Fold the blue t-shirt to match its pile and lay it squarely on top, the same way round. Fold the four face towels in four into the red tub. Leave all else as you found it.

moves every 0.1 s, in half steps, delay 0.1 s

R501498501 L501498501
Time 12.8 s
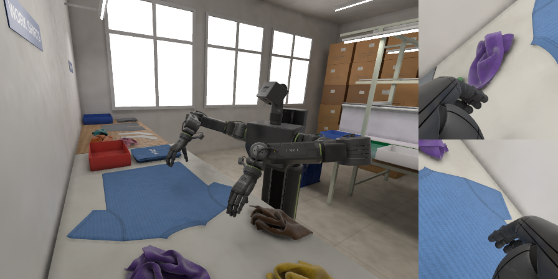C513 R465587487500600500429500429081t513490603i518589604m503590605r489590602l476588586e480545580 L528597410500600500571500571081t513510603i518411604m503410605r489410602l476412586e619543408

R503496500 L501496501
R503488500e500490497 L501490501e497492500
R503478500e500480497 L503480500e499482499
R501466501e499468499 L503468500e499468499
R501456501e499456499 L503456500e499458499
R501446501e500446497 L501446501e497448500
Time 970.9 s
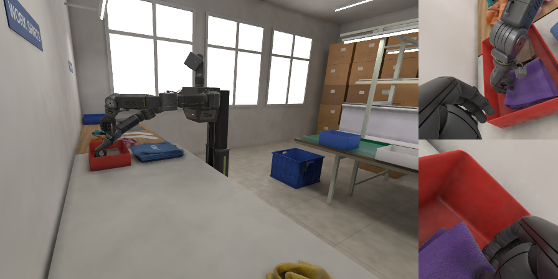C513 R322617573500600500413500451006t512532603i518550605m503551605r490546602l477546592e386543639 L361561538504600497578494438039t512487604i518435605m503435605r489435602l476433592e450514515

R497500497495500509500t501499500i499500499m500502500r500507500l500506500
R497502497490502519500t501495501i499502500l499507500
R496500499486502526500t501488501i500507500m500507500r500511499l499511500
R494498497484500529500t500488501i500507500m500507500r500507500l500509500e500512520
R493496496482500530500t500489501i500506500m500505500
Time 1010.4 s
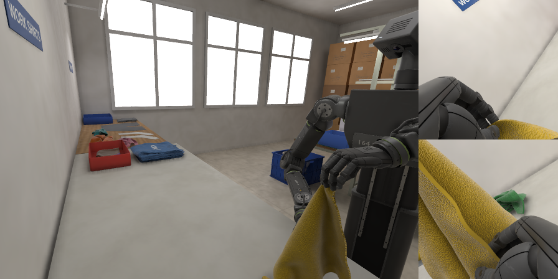C513 R578606368524524406403500475001t514535603i518549605m504548604r490544602l477546592e605582486 L570548355456590502590544496002t513462601i518449605m503448605r489454602l477453592e662480314

hold
R490488502504498504500 L501490493501496499500
R480476500509498508500e444480507 L500482483501494499500
R470464502513496512500 L498474476500492497500
R469460503516496512500 L498472473500490497500
R468458505517496514500 L499472472500490497500
R468456508517496514500 L502472469500488497500
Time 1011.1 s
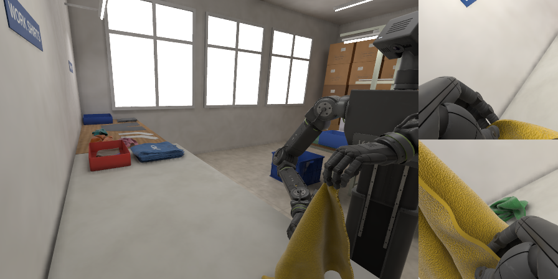C513 R573600368524532408404496473001t514535603i518549605m504548604r490544602l477546592e590576488 L570544351457590500590543500002t513462601i518449605m503448605r489454602l477453592e664476315

R468454508519494515500 L505474469500488497500e517482505
R466450509520494517500 L508476469500486497500e518490498
R468448508522494518500 L509478470500486497500e518496495
R468448508523494519500 L509480470501486496500e518496495
R469446509523494519500 L512482470501486496500
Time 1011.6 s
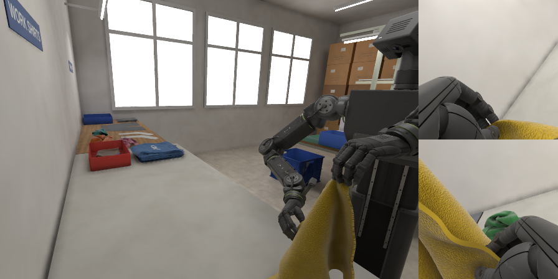C513 R565590370523549416406489468001t514535603i518549605m504548604r490544602l477546592e574564488 L570539344460592496591540509002t513462601i518449605m503448605r489454602l477453592e668473315

R469446509524494521500 L514484471503484497500
R471444511524492521500 L516486471500484497500e518498495
R473442510524492521500 L518490473501484496500e515502493
R475442512524492521500 L519492474501484496500e517506491
R476442510526494522500 L521496476501484496500e514506491
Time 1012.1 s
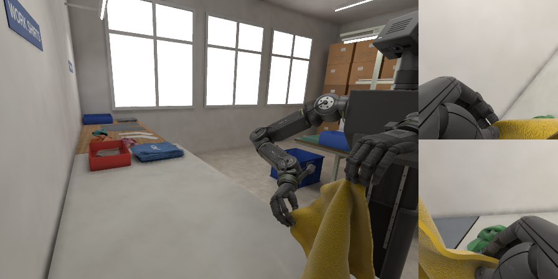C513 R559580372518565426410481461001t514535603i518549605m504548604r490544602l477546592e563550488 L573537338463593493591538520002t513462601i518449605m503448605r489454602l477453592e672472314

R479442510526494522500 L524500478501484496500e514510491
R482442510526494522500 L524502481501484496500e513510490
R485444510526492522500 L525506482501484496500e511514488
R487444510526492522500 L525508485501484496500e510514490
R490446510526492522500 L527512487501484496500
